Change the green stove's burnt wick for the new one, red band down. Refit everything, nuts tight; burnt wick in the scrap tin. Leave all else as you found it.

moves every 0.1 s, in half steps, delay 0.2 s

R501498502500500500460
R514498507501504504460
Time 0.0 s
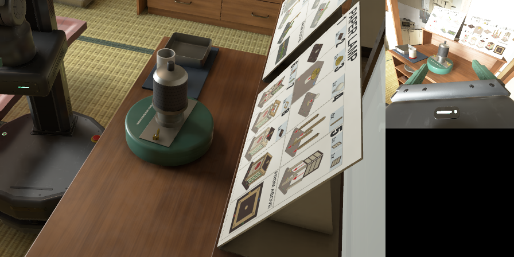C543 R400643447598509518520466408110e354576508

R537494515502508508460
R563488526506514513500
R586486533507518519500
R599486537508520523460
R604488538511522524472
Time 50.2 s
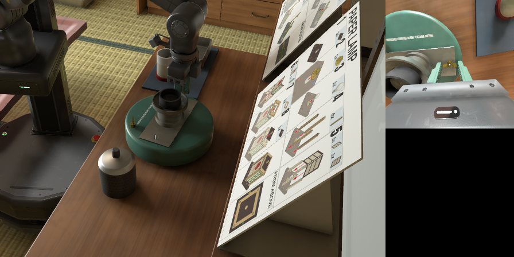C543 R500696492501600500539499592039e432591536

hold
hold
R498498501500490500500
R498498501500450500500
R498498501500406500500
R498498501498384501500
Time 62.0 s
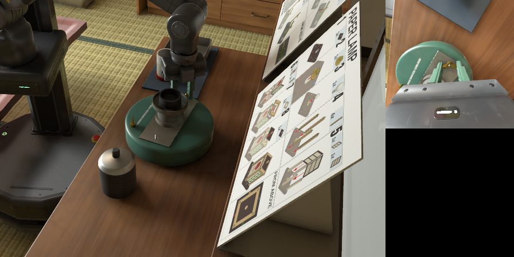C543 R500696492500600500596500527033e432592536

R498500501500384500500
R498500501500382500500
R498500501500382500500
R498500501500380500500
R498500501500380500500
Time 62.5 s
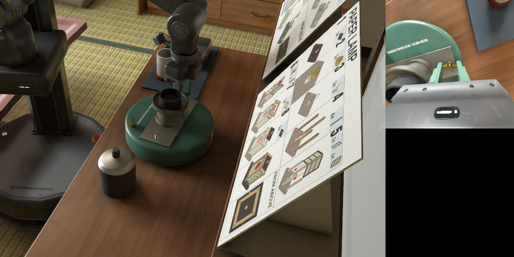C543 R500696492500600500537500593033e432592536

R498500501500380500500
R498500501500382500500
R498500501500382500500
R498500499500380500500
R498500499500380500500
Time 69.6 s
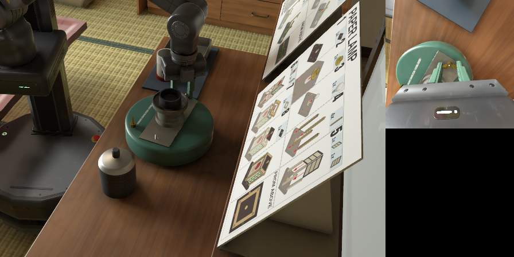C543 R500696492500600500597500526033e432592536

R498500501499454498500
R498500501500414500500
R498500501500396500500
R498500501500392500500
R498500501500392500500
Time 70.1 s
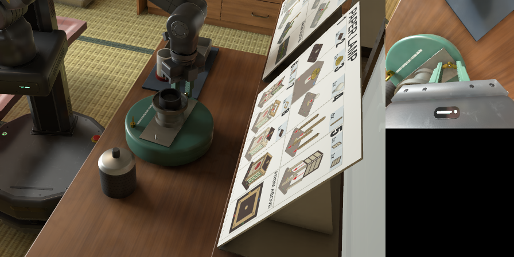C543 R500696492501600500570500572033e432591536

R498500501500392500500
R498500501500392500500
R498500501500392500500
R498500501500392500500
R498500501500392500500
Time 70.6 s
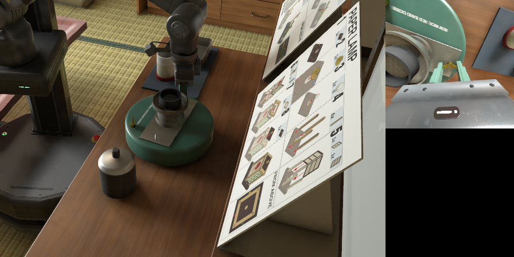C543 R500696492501600500476500597033e432592536

R498500501500392500500
R498500501500392500500
R498500499500392500500
R498500499500392500500
R498500499500392500500
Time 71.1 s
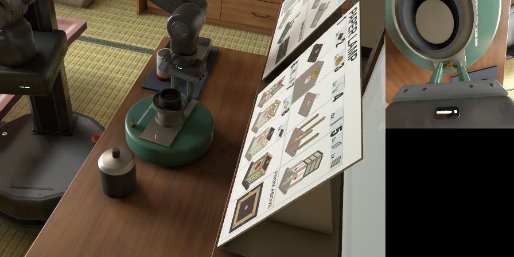C543 R500696492500600501405500530033e432592536

R498500499500398500510
R498500501500436500506
hold
hold
R498500499500500500500
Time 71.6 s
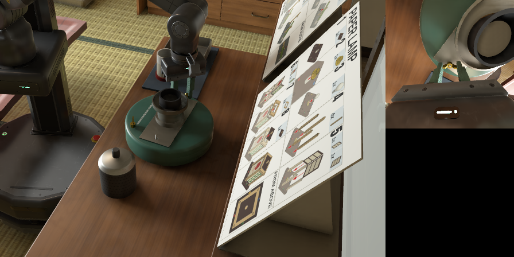C543 R500696492500600501407500462036e432592536

hold
R498498501500508500500
R499498502500546500500
R499498502498586501500
R498498501498604501500
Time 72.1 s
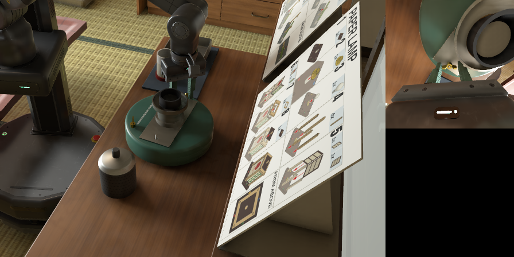C543 R500696492499600501403500476039e433592536

R500498500500608500500
R500498500500608500500
R498498501500608500500
R498498501500608500500
R498498501500608500500
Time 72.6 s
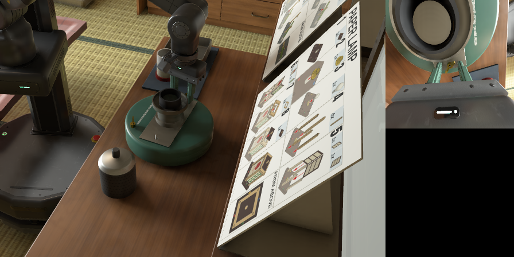C543 R500696492500600501428499569039e433592536

R498500501500608500500
R498500501500608500500
R498498501500608500500
R498498501500608500500
R498498501500606500500
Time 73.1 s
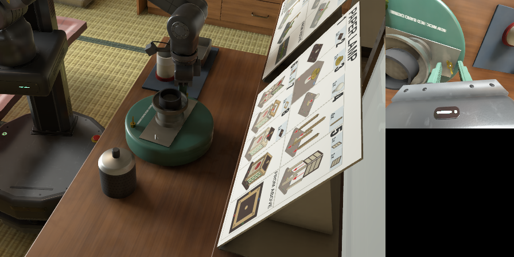C543 R500696492500600501521499598039e432592536

R498498501500606500500
R498498501500608500500
R498498501500602500485
R498498501500562500500
R498498501500522500500
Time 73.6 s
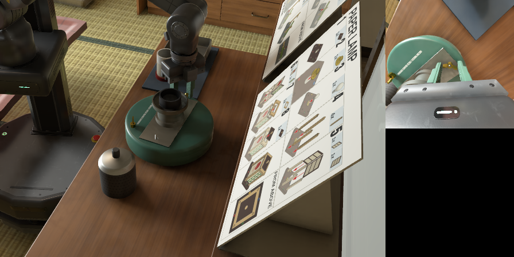C543 R500696492500600500593500536039e432592536

hold
R498500501
hold
R498500501500492500500
R498500501500450500500
R498500501499406498500
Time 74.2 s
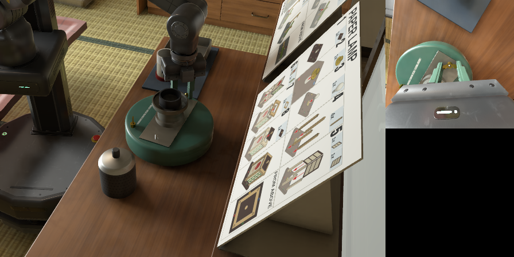C543 R500696492500600500596500527033e432592536

R498500501499384498500
R498500501500380500500
R498500501500382500500
R498500501500382500500
R498500501500380500500
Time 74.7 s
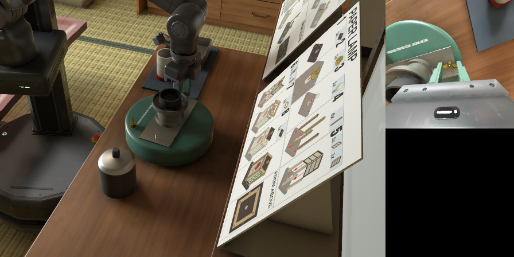C543 R500696492500600500537500593033e432592536

R498500501500380500500
R498500501500382500500
R498500501500382500500
R498500501500380500500
R498500499500380500500
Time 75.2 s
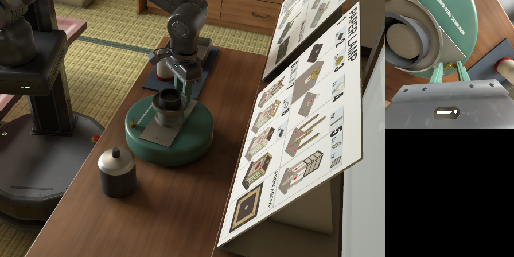C543 R500696492500600500432500574033e432592536

R498500499500380500500
R498500499500390500510
R498500499500432500506
R498500501500474500500
hold
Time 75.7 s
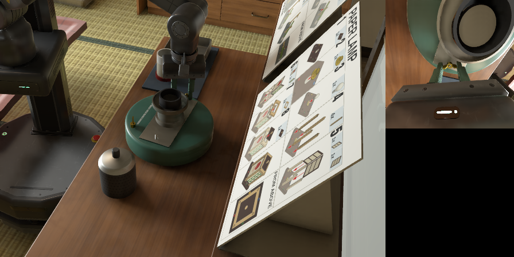C543 R500696492500600500402500478033e432592536

hold
hold
R498498501500510500500
R498498501500550500500
R498498501500594500500
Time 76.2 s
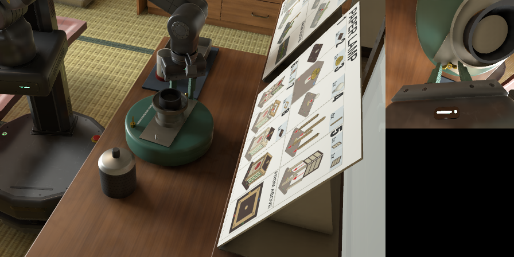C543 R500696492499600500404500474039e433592536

R500498500500614500500
R500498500500618500500
R498500501500618500500
R498498501500618500500
R498498501500620500500
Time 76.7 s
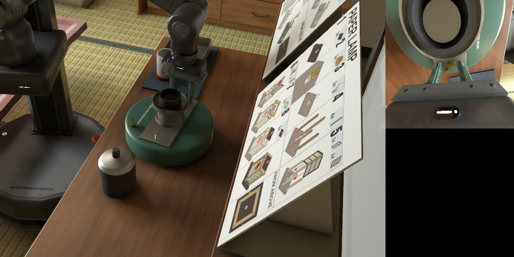C543 R500696492500600501420499560039e433592536

R498498501500620500500
R498498501500618500500
R498498501500618500500
R498500501500618500500
R498500501500618500500
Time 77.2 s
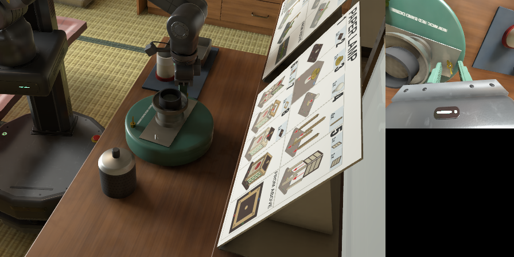C543 R500696492500600500520499598039e432592536

R498498501500618500500
R498498501500618500500
R498498501500618500500
R498498501500620500500
R500498500500620500500
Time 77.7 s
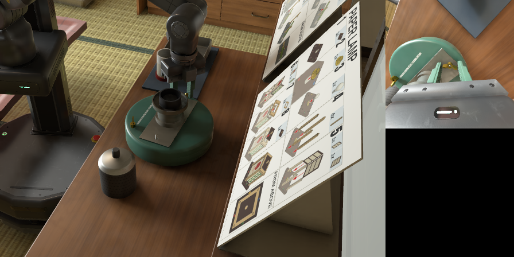C543 R500696492500600500597500526039e432591536

R500498500500618500500
R498500501500618500500
R496500501500610500500
R498498501500568500500
R498498501498524501500
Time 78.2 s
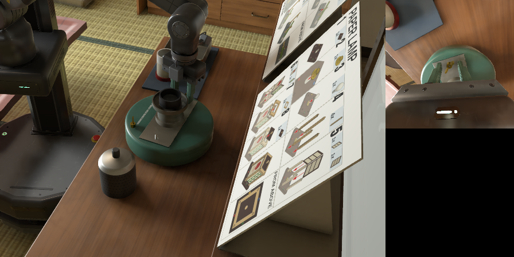C543 R500696492500600500566500425039e433592536

hold
R498498501499500498500
hold
R498498501
R498498501500500500468
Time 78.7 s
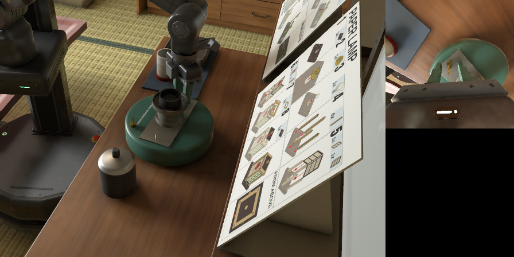C543 R500696492500600499549500413039e432591536

hold
hold
hold
hold
R500500500
R500500500500492500500
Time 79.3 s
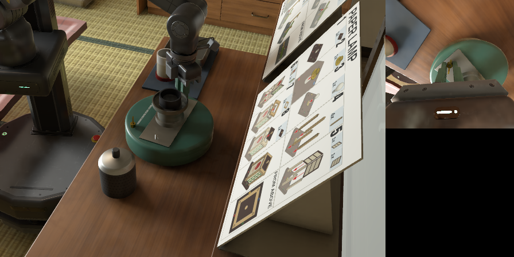C543 R500696492500600500549500413012e432591536

R500500500500454500500
R500500500500412500500
R498500501500392500500
R498500501500386500500
R498500501500386500500
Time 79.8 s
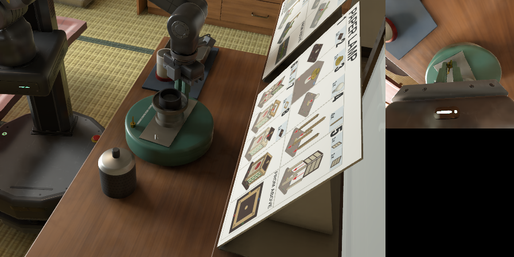C543 R500696492500600500581500442012e432592536

R498500501500388500500
R498500501500390500500
R498500501500388500500
R498500501500388500500
R498500501500388500500
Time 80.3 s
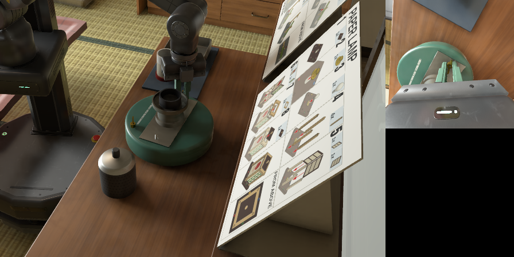C543 R500696492500600500591500542012e432591536

R498500501500388500500
R498500501500388500500
R498500501500388500500
R498500501500388500500
R498500501500390500500
